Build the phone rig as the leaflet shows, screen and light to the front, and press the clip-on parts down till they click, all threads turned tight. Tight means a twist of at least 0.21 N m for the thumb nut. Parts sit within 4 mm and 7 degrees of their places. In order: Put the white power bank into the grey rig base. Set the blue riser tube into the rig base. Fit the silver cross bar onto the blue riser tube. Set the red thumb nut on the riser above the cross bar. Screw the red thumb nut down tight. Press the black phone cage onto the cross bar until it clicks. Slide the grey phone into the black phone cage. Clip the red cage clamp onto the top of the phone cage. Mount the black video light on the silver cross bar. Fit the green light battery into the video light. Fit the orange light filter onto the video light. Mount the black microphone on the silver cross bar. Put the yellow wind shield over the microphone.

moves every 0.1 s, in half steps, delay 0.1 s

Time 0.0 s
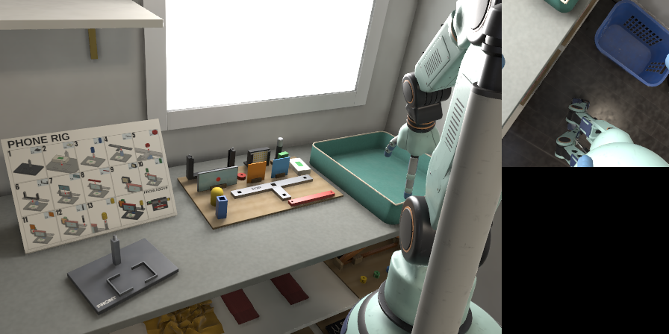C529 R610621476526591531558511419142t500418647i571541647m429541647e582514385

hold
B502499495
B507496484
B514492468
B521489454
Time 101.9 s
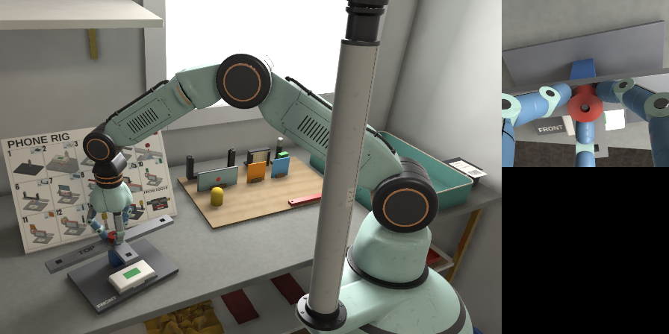C529 R429672456499600500600501506030t500476647i521508646m480511647e502561444

Ri503505500
Rt500499500m496503500
Ri500501500
hold
hold
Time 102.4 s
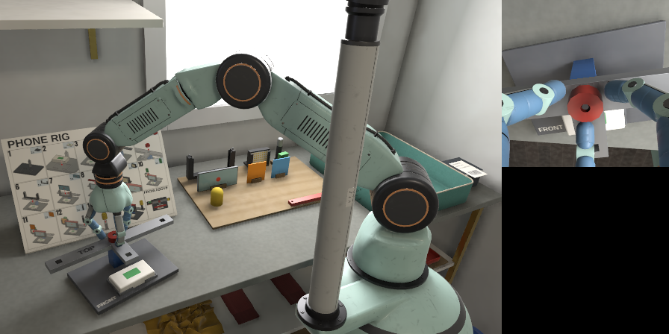C529 R429672456499600500600501507041t500472647i524514646m474515647e502561444

R499466498500498500500t500487500i511506500m488507499
R494438490500492500500t500480500i518510500m479513499
R477452466500472500500m485509500
R465486449500452500500i510506500m493504500
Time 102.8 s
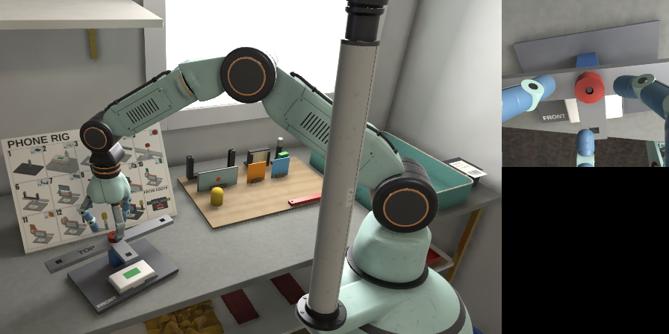C529 R427663452499600500599501516075t500455647i538521647m459524646e504558442

R470502460500440500500
R487502485500438500500
R497502495500436500500
R499504496500434500500
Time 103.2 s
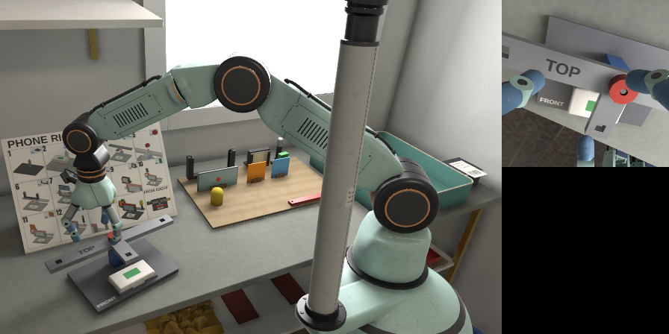C529 R423663447499600500580500560080t500452647i541524647m458524646e501561439

R495506495500434500500
R492508492500438500500
R480526473500446500500
R468544453498456500500
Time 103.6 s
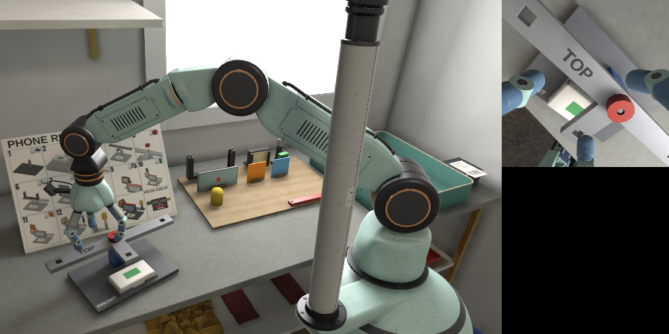C529 R421665445499600500549500587080t500452647i541524647m458524646e500563438

R471552458500470500500
R482544479500486502500
R495526495
hold
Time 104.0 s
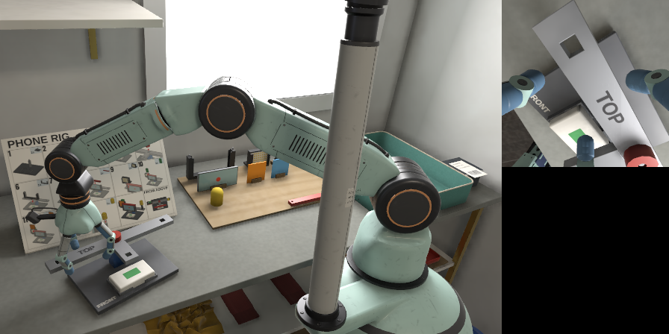C529 R416675438499600500531500595080t500452647i541524647m458524646e495573434

R500500500500500500500
hold
hold
R503500497
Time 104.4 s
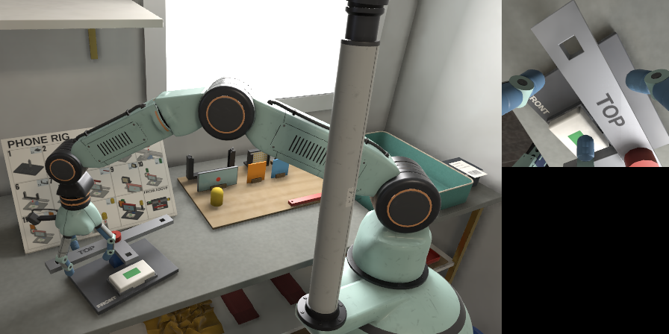C529 R416675438500600500531500595080t500452647i541524647m458524646e495573434

R508500494
R508502492
R506502491
R503500495
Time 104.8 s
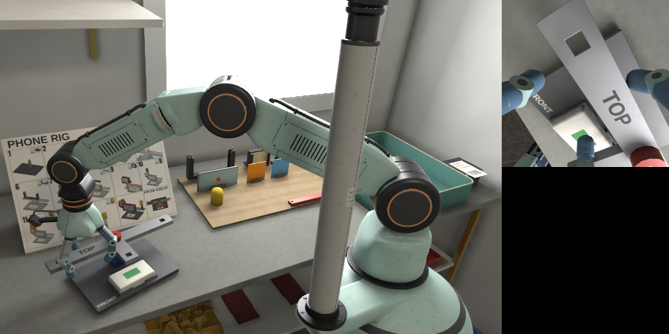C529 R418676437499600500531500595080t500452647i542524647m458524646e495572434

hold
hold
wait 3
R502500499
hold
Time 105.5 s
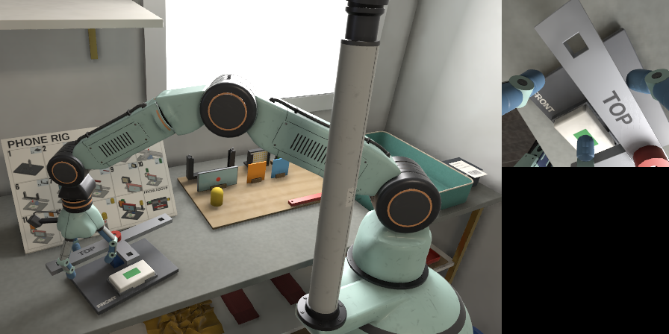C529 R418675436499600500531500595080t500452647i542524647m458524646e496572433

hold
hold
R498498501
R497494503
R497496503
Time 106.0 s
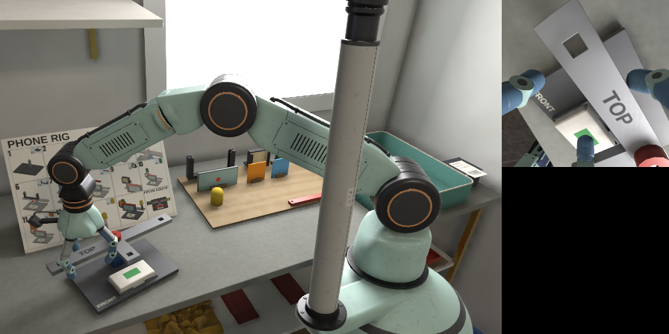C529 R418675436499600500531500595080t500452647i542524647m458524646e496571434

hold
hold
hold
R503472505500492500500t500512500i490494500m510494500
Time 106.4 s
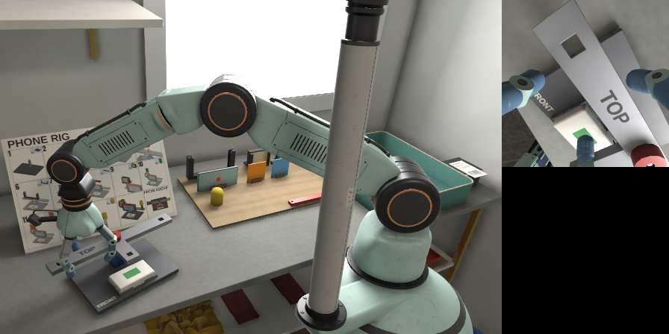C529 R418675437500600500531500595080t500452647i542524647m458524646e496572434

R508446510500478500500
R512450517500460500500t500512500i490494500m510494500
R515468524500446500500t500511500i489494500m510494500
R516480528500440500500t500505500i495497500m504498500
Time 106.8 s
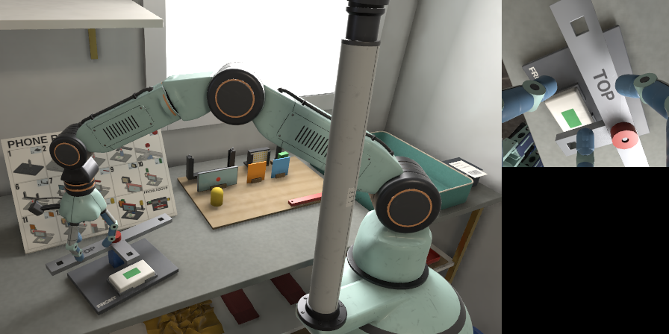C529 R420665440499600500504500600054t500466647i531518647m469518647e499564435

R517488531500436500500t500505500i495497500m504498500
R513494524500434498500t500502499i497499499
R507496512500436500500t500507498i491495497m508495498
R503500505500436500500t500503499i497498499m503498499
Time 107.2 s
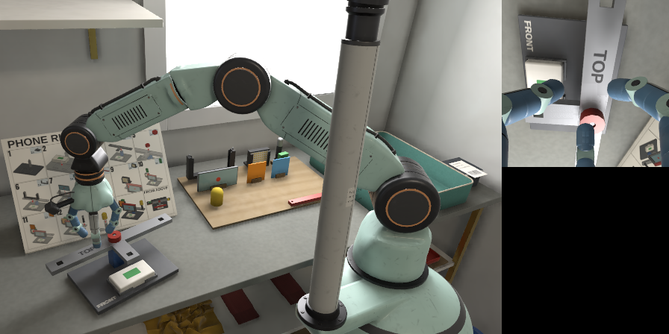C529 R423663445499600500456500590043t500472646i525515646m474515646e501561438

R501500504500436500500t500507498i492495497m508495497
R501500502500436500500t500497501i503502501m499501501
R501500502500436500500
R500500502500436500500i505503502
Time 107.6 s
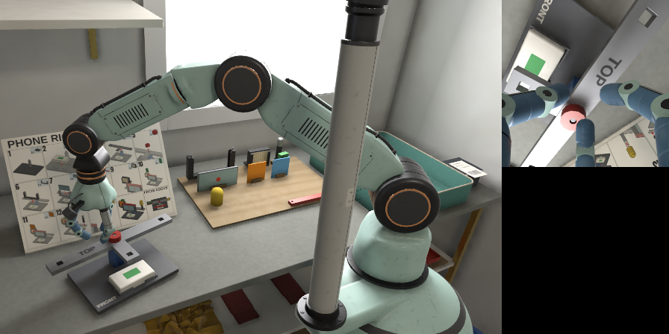C529 R423663446499600500419500558037t500473646i523513645m477513646e502561438

R500500502500436500500m498501501
R502500500500434500500
R502500500500436500500
R500500502502436500500
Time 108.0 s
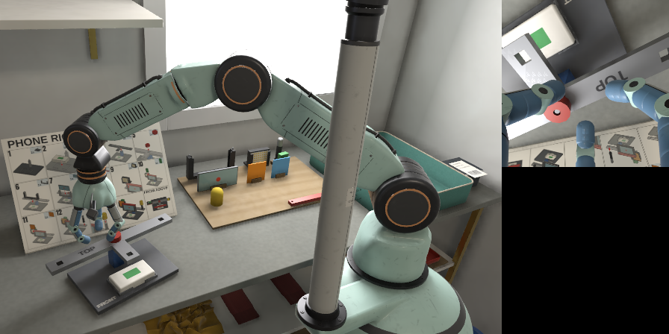C529 R423663446499600499402499519041t500471646i525514646m475514647e502561438

R500500502502436500500
R502500500500436500500
R502500500500436500500
R501500502500436498500
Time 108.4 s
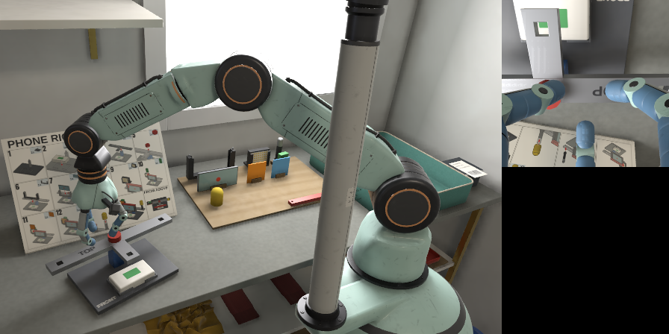C529 R423663446499600500407499464041t500471646i525514646m475514647e502560439

R500500502500434498500
R500500500500436500500
R502500500500436500500
R501498502500436500500
